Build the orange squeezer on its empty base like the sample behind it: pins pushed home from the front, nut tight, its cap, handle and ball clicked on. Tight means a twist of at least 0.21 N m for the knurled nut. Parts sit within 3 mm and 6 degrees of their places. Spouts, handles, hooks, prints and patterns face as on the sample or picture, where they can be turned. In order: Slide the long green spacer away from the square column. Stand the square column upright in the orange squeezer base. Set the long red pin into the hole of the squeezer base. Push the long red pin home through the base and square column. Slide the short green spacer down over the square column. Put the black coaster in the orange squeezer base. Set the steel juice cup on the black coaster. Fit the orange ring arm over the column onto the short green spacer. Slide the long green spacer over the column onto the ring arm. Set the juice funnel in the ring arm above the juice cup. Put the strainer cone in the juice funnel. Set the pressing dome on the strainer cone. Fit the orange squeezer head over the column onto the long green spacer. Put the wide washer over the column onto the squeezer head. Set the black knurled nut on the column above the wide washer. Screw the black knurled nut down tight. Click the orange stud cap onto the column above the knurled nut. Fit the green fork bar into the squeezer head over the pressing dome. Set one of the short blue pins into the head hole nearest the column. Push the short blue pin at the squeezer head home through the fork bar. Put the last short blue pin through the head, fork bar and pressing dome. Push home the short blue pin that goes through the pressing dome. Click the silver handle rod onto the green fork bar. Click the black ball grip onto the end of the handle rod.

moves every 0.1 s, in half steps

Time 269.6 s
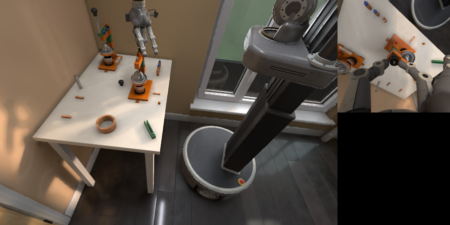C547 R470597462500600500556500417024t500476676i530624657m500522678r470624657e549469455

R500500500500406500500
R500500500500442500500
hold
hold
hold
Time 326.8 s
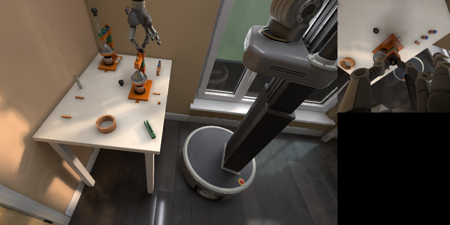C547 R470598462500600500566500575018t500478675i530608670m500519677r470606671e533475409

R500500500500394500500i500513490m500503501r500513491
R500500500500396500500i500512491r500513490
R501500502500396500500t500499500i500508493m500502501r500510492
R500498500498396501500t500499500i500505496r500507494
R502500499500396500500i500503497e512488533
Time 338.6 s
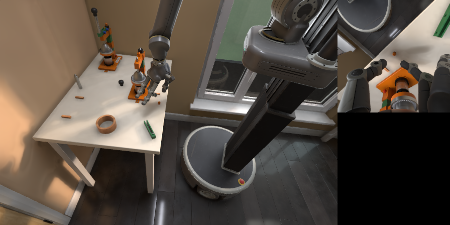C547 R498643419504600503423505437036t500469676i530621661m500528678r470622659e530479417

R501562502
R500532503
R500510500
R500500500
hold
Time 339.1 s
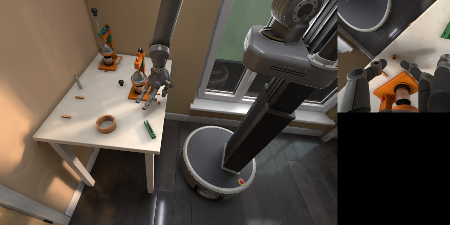C547 R498649420503600503423504437036t500469676i530621661m500528678r470622659e526486417

hold
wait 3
R500500500500498500500
hold
hold
R500518500
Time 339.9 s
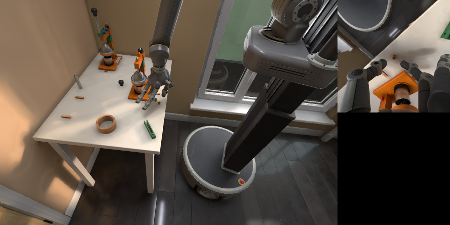C547 R498650420503600503423504436036t500469676i530621661m500528678r470622659e526486417

R500534500
R500538500
R500532500
R503524500
R500516500
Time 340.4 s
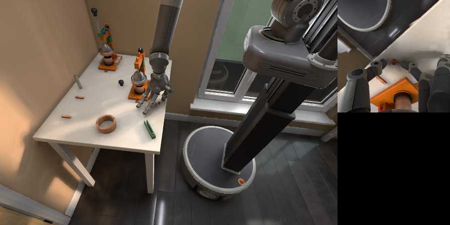C547 R498658420503600503423504436036t500469676i530621661m500528678r470622659e523494417

R500510500
hold
hold
Rt500509500i500504496m500493501r500503498
Rt500513500m500489501
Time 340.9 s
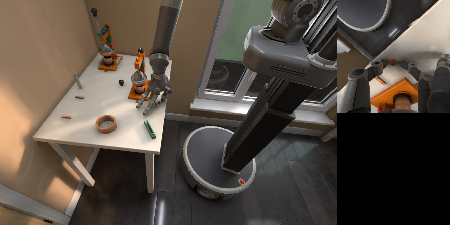C547 R498659419503600502423504436030t500473676i530620661m500526678r470623658e522495417

R501502502t500513499m500488500
Rt500502499m500497499
Rt500505498i500503497m500493497r500498502
Rt500508497i500499501m500489496r500493506
Rt500511497i500495504m500486495r500493506
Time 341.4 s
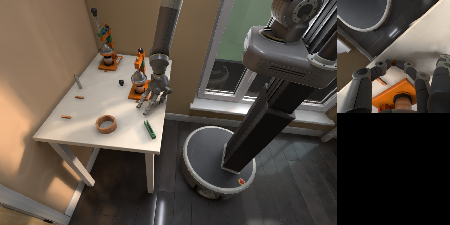C547 R498659420503600503423504436011t500482675i530619662m500516676r470622659e522495417

Rt500509497i500494505m500488496r500492506
R500496500i500493505r500492506
R500488500i500494504r500492506
R500480500i500494504r500492505
R500476500i500494504r500492505
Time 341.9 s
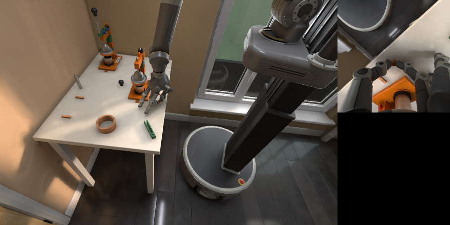C547 R498657420503600503423504436009t500483675i530609669m500515677r470610669e523493417

R500480500i500494504r500492505
R500490500r500492505
hold
hold
hold
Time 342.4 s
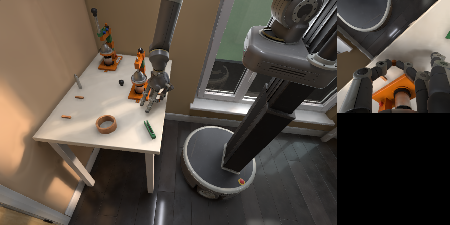C547 R498654420503600503423504436009t500483675i530604673m500515677r470599675e524490417

R500476500
R500448500
R500420503
R498406507500502500500
R492398513498502501500
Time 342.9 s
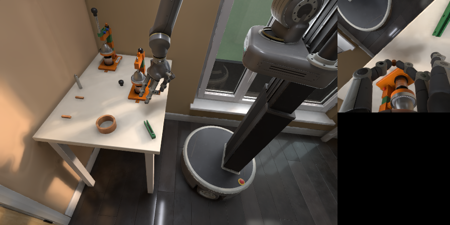C547 R497635420502600503423503436009t500483675i530603673m500515677r470599675e531477418

R487396520
R483398530498500501500
R476404538e552446524
R468412548497500500500e543458525
R460418557e534470529
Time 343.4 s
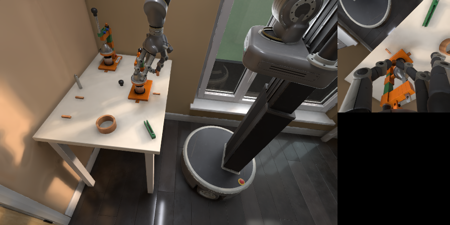C547 R491609431501600501423501436009t500483675i530603673m500515677r470599675e546460425

R456430568
R452440573498500501500
R448448578
R448452581498500501500
R452458576
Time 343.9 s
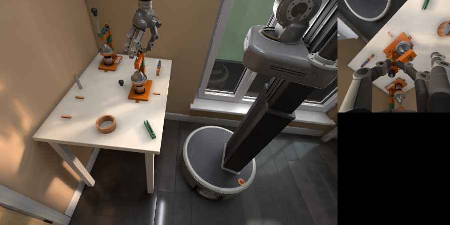C547 R477593451500600499423499436009t500483675i530603673m500515677r470599675e550458435

R456464568
R464472552500500503500
R475486536
R487508520
R495526506
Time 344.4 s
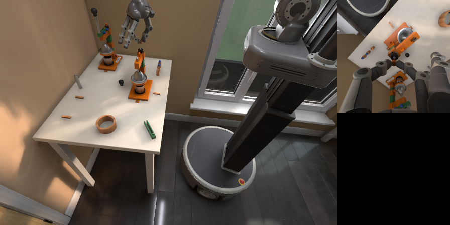C547 R470590462499600498423498436009t500483675i530604673m500515677r470599675e548462440

R500522500
R502508499
hold
hold
hold
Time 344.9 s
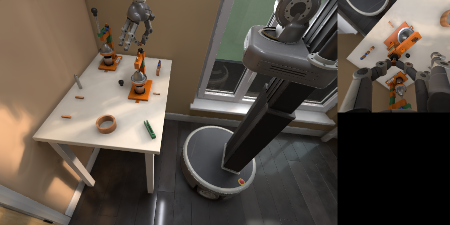C547 R470592462499600499423498436009t500483675i530603673m500515677r470599675e547464441

hold
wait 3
R497504500502500499500t500515494i500503498m500477489r500502498
R496508498504500499500t500524488m500463479
R498510497t500527486i500502499m500460476r500500499
R500510500t500527486i500499500r500496502
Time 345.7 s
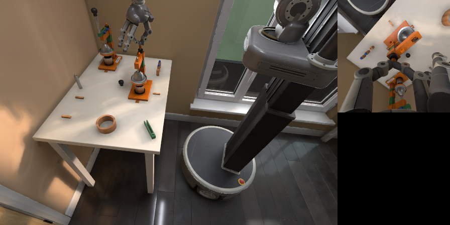C547 R470594462499600501423500436000t500489673i530606671m500505673r470600674e546464440

R501510502t500520490i500499500m500474485r500495502
R501508502t500495503i500519485m500508505r500526483
R500510500t500501500i500517488m500498501r500524485
R500514500t500510496i500506496m500486495r500511493
R500518500t500501500i500505496m500503502r500506494
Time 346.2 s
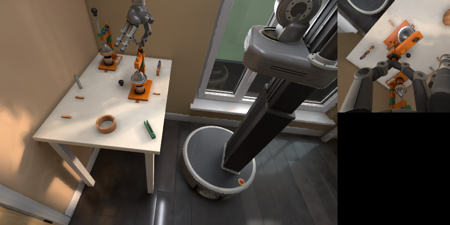C547 R470595462499600501423500436000t500487674i530620661m500505673r470617664e545465440

Rt500498501i500505495m500509505r500504497
R498500501500500500500t500497501m500511506r500508494
Rt500498501m500513507
Ri500503497m500513507r500505496
Ri500503497m500513506r500505496
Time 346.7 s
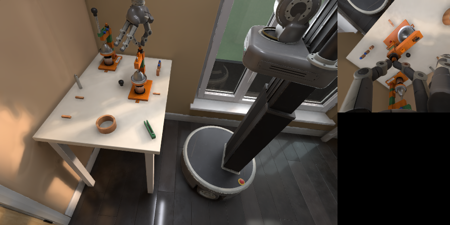C547 R469594462499600501423499436001t500484676i530620661m500508675r470621661e545465440

Ri500503497m500514506
Rt500501500i500503497m500515506r500502498
R496508495i500506495m500516506
R495508494m500517507
R495512494i500505496m500518507r500503497
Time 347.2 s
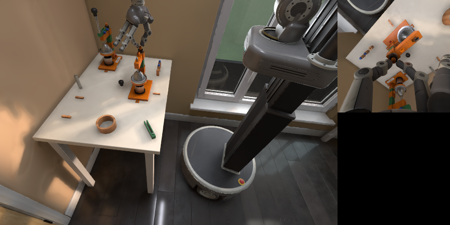C547 R469595461499600501423499436013t500484676i530623659m500520681r470622659e545465440

R498514497i500503497m500504501
R500512500m500493497
R502518499m500490496
R499522498t500499501
R498524497t500497502
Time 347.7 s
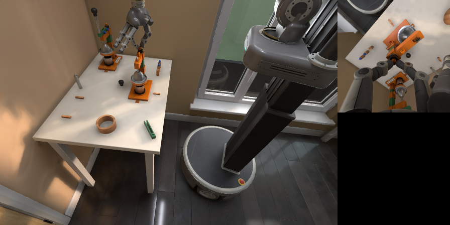C547 R469597462499600501423500436007t500486674i530625657m500516679r470622659e544466440

R498526497m500497499
R498528497t500496503m500496499
hold
Rt500495504m500495498
hold
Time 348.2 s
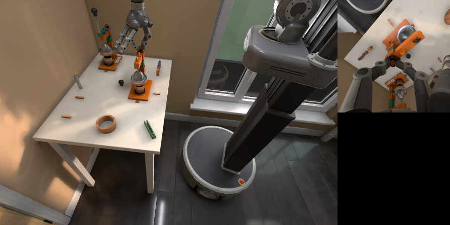C547 R469599461499600501423500436011t500480677i530625657m500514678r470622659e543467440

Rt500502500
Rt500503500m500496499
Rt500504499
R500508497
Rt500505499
R498506497
R498504497t500506498m500495499
R499502498t500507498
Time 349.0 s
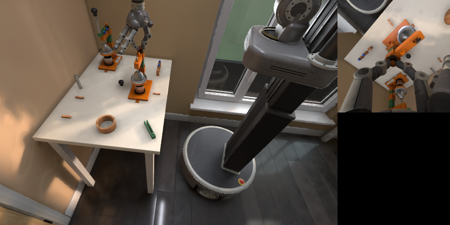C547 R469599461499600501423500436011t500481677i530625657m500515678r470622659e543467440

R499500498
Rt500508498
Rt500508497m500494499
R498500497t500509496m500494498
hold
Rt500509496m500493498
Rt500510496m500493498
hold
Rt500511495
Rt500506496m500499498
Rt500496496m500509498
Rt500491496m500514498
Rt500489497m500515499
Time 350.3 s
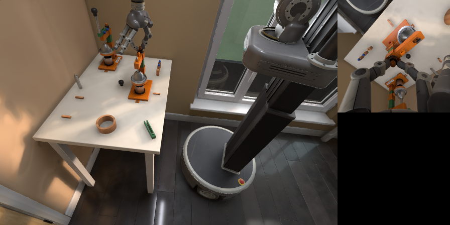C547 R469599461499600501423499436021t500478674i530625657m500521677r470622659e543467440

Rt500490499m500509501
Rt500493502
R501494502
R501474502
R502458499t500500501
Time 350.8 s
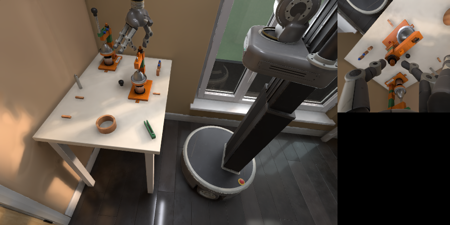C547 R469596461499600501423500436040t500467675i530625657m500531678r470622659e544466440

R502456496t500500501
R503468490
R504486475499502498500
R510502453
R515514426496502498500
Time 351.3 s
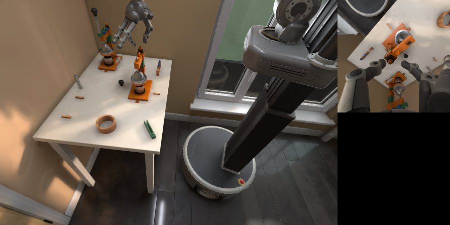C547 R470590455499600500423499437040t500467676i530625657m500531678r470622659e548461436

R519518409495504496500
R522522402494506495500
R522524399492508496500
R521526400493506498500
R522524399493506498500
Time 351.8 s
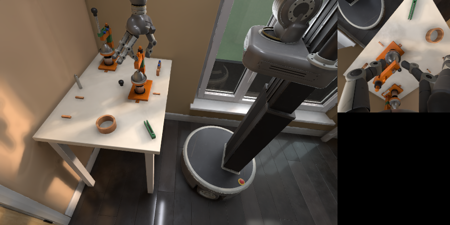C547 R475595431502600495419498441040t500467676i530625657m500531678r470622659e547460428

R522524399492506496500
R522524399492506496500
R522526399492506496500
R522526399492506496500
R522526402493506498500
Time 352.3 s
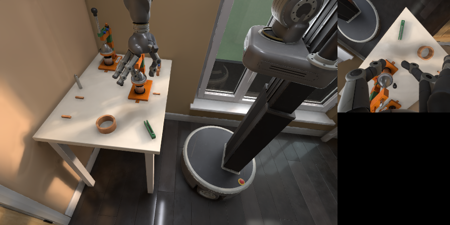C547 R481603400505599488416498446040t500467676i530625657m500531678r470622659e544461419

R520532403492506499500
R521542407490506497500
R519552414490506497500
R515564426492506499500
R512574446493506498500
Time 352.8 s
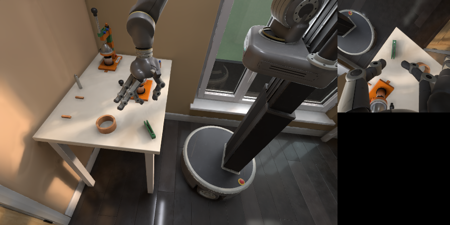C547 R486614377507598481413496451040t500467676i530625657m500531678r470622659e537469411

R509584468493506498500
R504594485493506500500
R500600497493504500500
R501596502
R500580503498502501500
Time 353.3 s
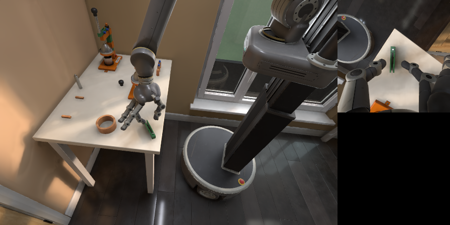C547 R488642370508597475411496456040t500467676i530625657m500531678r470622659e525489411

R500558503498502501500
R500528503
R500508503
hold
hold
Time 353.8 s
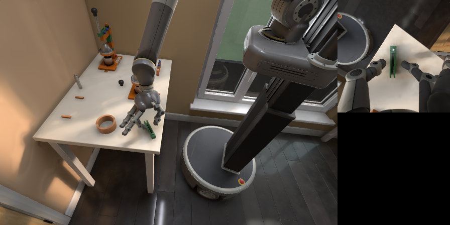C547 R488650370507596474410495456040t500467676i530625657m500531678r470622659e522496412

hold
hold
hold
R500516500
R498532501
R500534503
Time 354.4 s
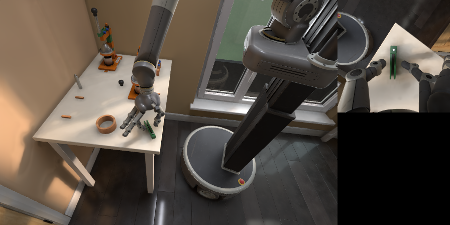C547 R488652370507596474410495456040t500467676i530625657m500531678r470622659e521499412

R500528503
R501522502
R501516502501500502500
R500508500
hold
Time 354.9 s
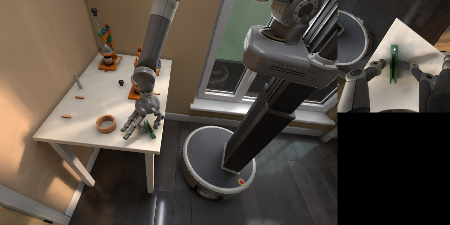C547 R488658371507597475410495456040t500467676i530625657m500531678r470622659e519503412

R500502500
hold
Rt500504500m500497500r500502498
Rt500512500m500489500
Rm500489500
Rt500512500m500489500r500503497
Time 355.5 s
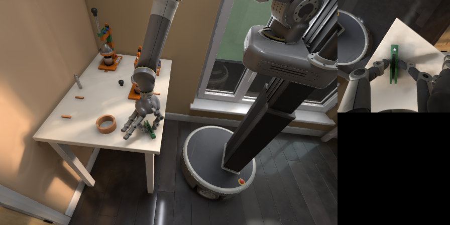C547 R488658371507597475410495456021t500476676i530625657m500521678r470621660e519503412

Rt500505499i500498502m500493498r500502498
R500502500498500501500t500511496i500493506m500483493r500499500
Rt500518492i500493506m500473487r500496503
Rt500519492i500492506m500472487r500494505
R497496500t500517493i500492506m500476489r500495504
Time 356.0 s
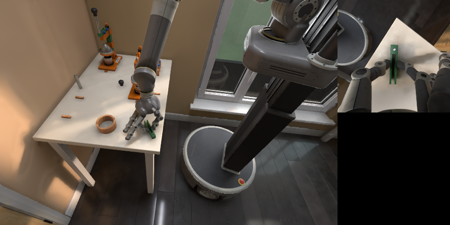C547 R488659371507596475410495456013t500480675i530616664m500516676r470613667e519503412

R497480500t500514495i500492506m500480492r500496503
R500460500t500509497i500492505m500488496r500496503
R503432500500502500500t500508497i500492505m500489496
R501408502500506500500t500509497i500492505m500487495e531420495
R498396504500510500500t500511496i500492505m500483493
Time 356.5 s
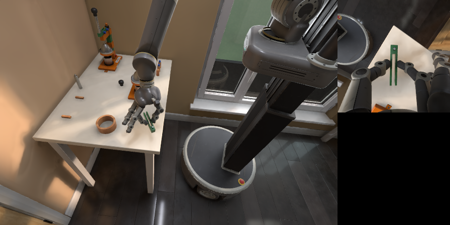C547 R487641371505596474409494459014t500480675i530604672m500517677r470609670e524490412

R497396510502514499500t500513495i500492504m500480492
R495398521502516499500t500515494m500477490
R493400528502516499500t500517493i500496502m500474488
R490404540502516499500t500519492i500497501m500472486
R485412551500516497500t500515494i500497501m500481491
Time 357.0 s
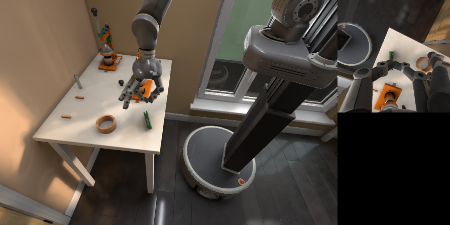C547 R485614379501597475404494474000t500488672i530596676m500505672r470609670e538468414

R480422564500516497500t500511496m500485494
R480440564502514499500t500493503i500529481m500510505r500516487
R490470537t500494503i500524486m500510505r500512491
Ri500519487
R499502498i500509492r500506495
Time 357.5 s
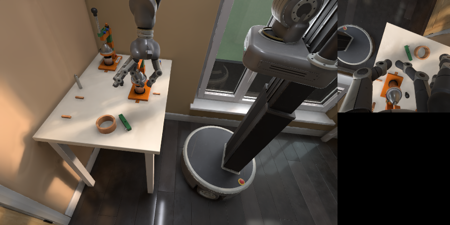C547 R483603389500597476402495481008t500483675i530619661m500514678r470621661e545460419

hold
hold
Rt500488500i500501500m500506499r500499500
Rt500485502m500507500r500491508
Rt500481503i500501500m500513503r500489509
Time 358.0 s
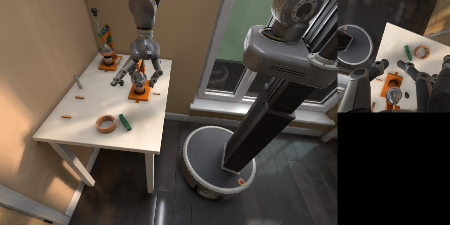C547 R482603389500597476402495481021t500474676i530625657m500519677r470619662e545460418

Rt500481503i500502498m500513503r500491507
Rt500480502m500513503r500488508
Rt500480501i500503497m500513502r500488508
Rt500480500m500513502r500488507
Rt500480498m500513501r500487507
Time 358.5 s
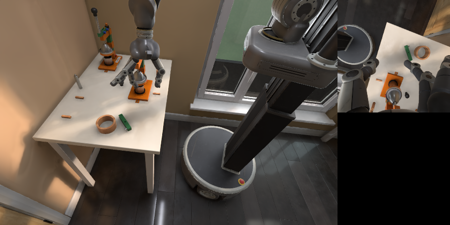C547 R482603389500597476402495481074t500444679i530626656m500541682r470600675e545460418

Rt500480497m500513500r500487506
Rt500482497m500512500r500487506
Rm500511499r500487505
Rm500510499r500487505
Rt500499499i500499500m500516496r500476506
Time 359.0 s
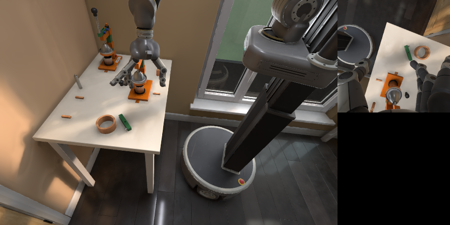C547 R482603389500597476402495481111t500424676i530627655m500559682r470579684e545460418

R493500498500504500500m500516496r500475506
R484502495503508500500r500475504
R473516490508518501500i500504496r500475502
R465532486516530501500r500475500
R457546482519542499500t500499500r500475499
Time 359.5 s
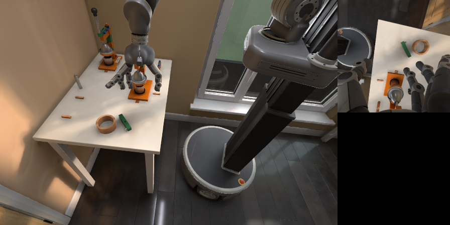C547 R476608387497599484400496499124t500425676i530623659m500572678r470539689e542463411

R450554480522550499500r500475497
R447558482525554497500i500504496r500476495
R446558480525554494500r500476494
R447560479524554492500r500478493
R450562482523554491500r500483493
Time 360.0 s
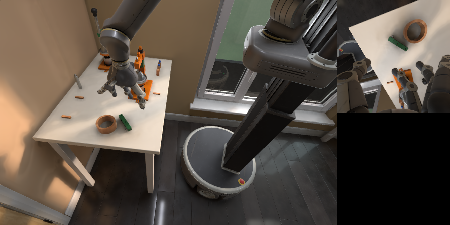C547 R461624382502600506412498548124t500425676i530623658m500573678r470502681e532484384

R455562486519550489500r500489494
R460562487516546488500r500493495
R471566491514544489500r500494495
R484570495512540489500r500495495
R493566498507526492500r500495495
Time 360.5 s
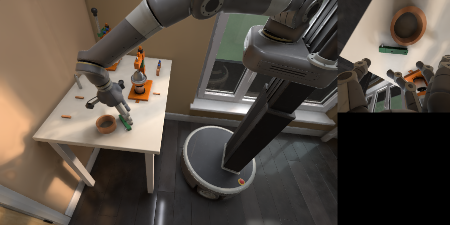C547 R454643380519597516440499580124t500425676i530623658m500573678r470490673e524519376

R497558500503512498500r500495494
R500534500r500495494
R500512500r500496494
Rr500496494
Rr500496494
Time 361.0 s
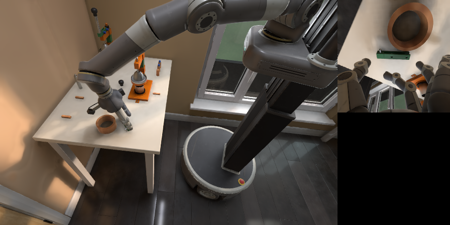C547 R454649380520597517442498581124t500425676i530623658m500573678r470483663e523529377

Rr500496494
R500500500r500497493
Rr500497493
Rr500497493
Rr500497493
Rr500498493
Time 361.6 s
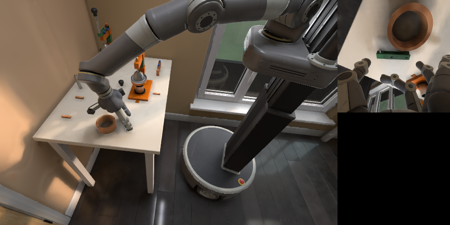C547 R454649380520597516442498581124t500425676i530623658m500573678r470477651e523529377

R500500500i500504496r500498494
R500512500r500498494
R500524500r500499494
R500530500r500499494
R500530500r500499494
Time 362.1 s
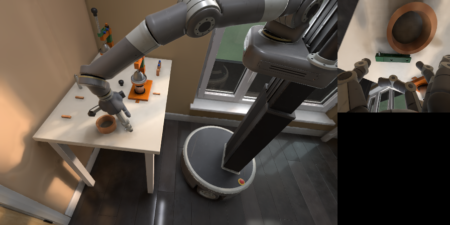C547 R454653380520597516442498581124t500425676i530624658m500573678r470474641e522533378

R500528500r500499494
R501528502r500500494
R501518502r500500494
R500508500r500500494
Rr500500494
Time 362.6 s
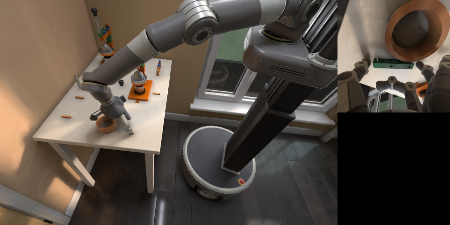C547 R454659380520597516442498581124t500425676i530624658m500573678r470473631e522539379

Rr500500494
Rr500501494
Rr500501494
Rt500510500m500492500r500501494
Rm500480502
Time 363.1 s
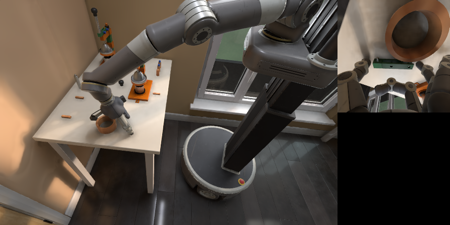C547 R454659380520597516442498581124t500425676i530624658m500572678r470474622e522539379

Rt500512500m500480502
Rt500514499m500480500
Rt500515499m500480499
R500500500499500498500t500517499
Rt500515501m500480500
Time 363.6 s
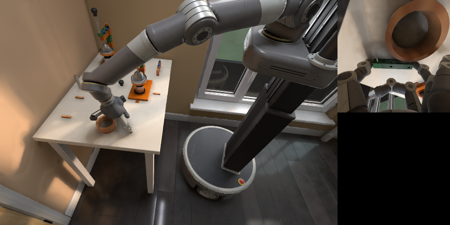C547 R454659380520597516442498581103t500435675i530624658m500561679r470475619e522539379

Rt500513503
Rt500512504
Rt500511505
hold
hold
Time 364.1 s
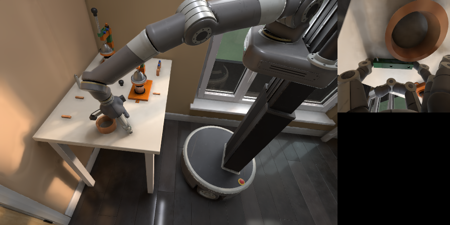C547 R453659380520597516442499581103t500434678i530624658m500560679r470475619e522539380

hold
R501496502
R500488500
R500482500499500506500
R505480504494500509500
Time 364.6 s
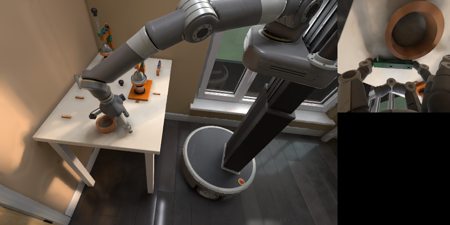C547 R453657380519597515442499581103t500434679i530624658m500560679r470475619e522535379

R512482506487500517500
R513486508484500522500
R516488508482500526500
R520494510479500528500
R521496512479500528500
